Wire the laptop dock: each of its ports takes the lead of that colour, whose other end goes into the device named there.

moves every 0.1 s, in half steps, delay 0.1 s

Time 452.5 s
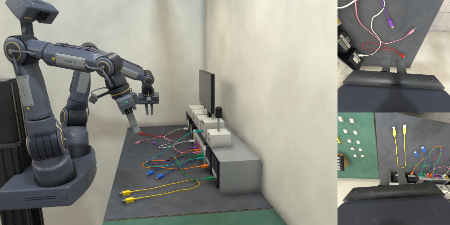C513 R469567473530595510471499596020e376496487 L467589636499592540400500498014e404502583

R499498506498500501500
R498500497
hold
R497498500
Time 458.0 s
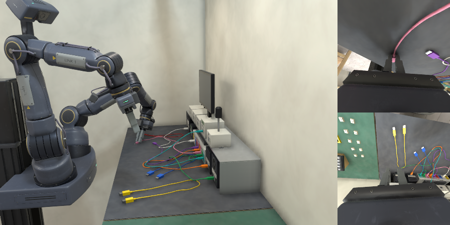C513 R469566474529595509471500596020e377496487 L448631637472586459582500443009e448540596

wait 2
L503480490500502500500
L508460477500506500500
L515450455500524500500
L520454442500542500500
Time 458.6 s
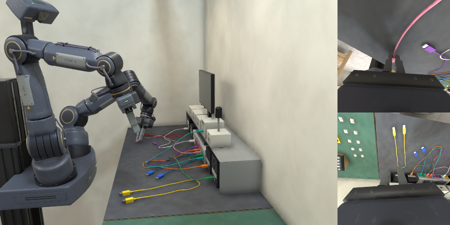C513 R469566474529595509471500596020e377496487 L449626634470587460581500441009e446537594

L525460435500554500500
L524466437500558500500
L523472442498558501500
L521476443498560501500
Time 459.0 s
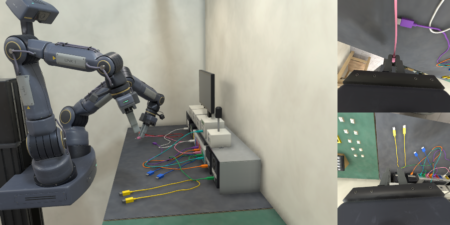C513 R469566474529595509471500596020e377496487 L454618621457587474552500415009e441532580

L522478448500560500500
L522480448500560500500e476496441
L523482449500560500500e475498444
L523484452500558500500e475498451
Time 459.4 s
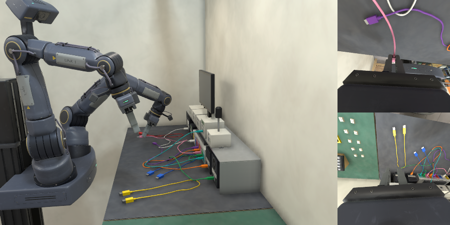C513 R469566474529595509471500596020e377496487 L459614610450586495511500401009e436530568

L524484454498560501500e472496454
L523484457498560501500
L524484454500562500500
L525486455500560500500
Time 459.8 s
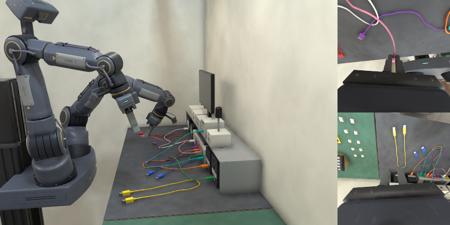C513 R469566474529595509471500596020e377496487 L464610600451586516468500405009e430529558

L525486455500560500500
L526488457500560500500
L527486454499562498500
L526488457500560500500
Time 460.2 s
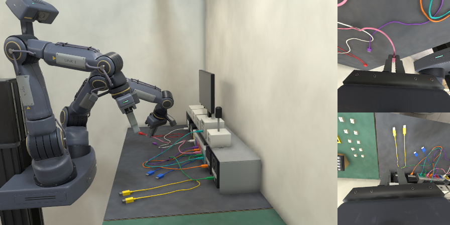C513 R469566474529595509471500596020e377496487 L470608591463586536430500428009e423527551

L528488456500560500500
L528488456500560500500
L528486453500560500500
L530488452500560500500
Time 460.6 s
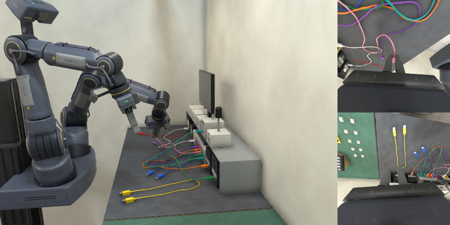C513 R469566474529595509471500596020e377496487 L476605581482586548406500465009e416525546

L530488452499562498500
L530488452499560498500
L530488449500560500500
L532486448502560499500
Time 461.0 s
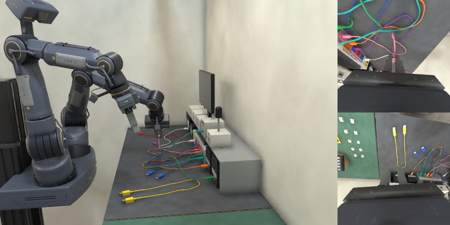C513 R469566474529595509471500596020e377496487 L483603570504586551400500508009e409522544

L534486447500562500500
L534486447499560498500
L535488446499560498500
L536486443500560500500
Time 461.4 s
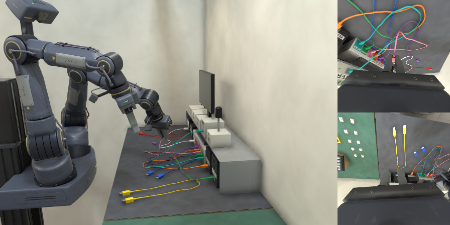C513 R469566474529595509471500596020e377496487 L490601559526585545413500550009e405519545

L539486441500560500500
L539486441499558498500
L539486438499558498500
L542486438499558498500
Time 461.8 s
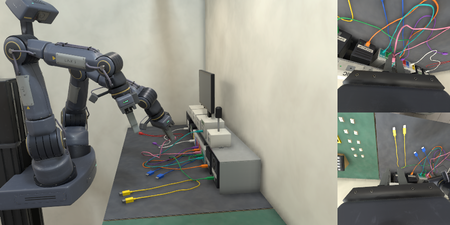C513 R469566474529595509471500596020e377496487 L499598546543585530443500582009e405516549

L548484437499558498500
L552484439500556500500
L556486444500546500500
L560488453499536498500
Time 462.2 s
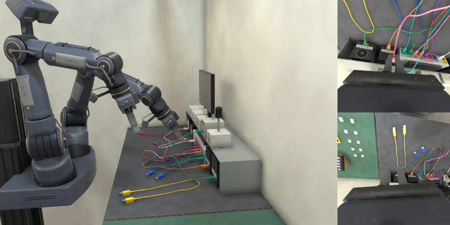C513 R469566474529595509471500596020e377496487 L509595532551585511480500598009e411515555

L554492469499520498500
L546494485
L531498495
L520498501
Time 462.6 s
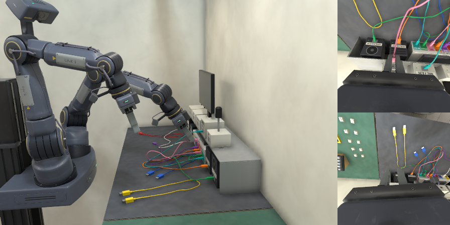C513 R469566474529595509471500596020e377496487 L521594526552585504493500600009e421521557

L512498504
L507498503
L504498502
L504498502
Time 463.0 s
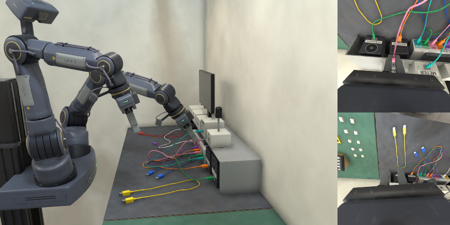C513 R469566474529595509471500596020e377496487 L523594526553585504492500600009e424523557

hold
hold
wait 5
L498498504
hold
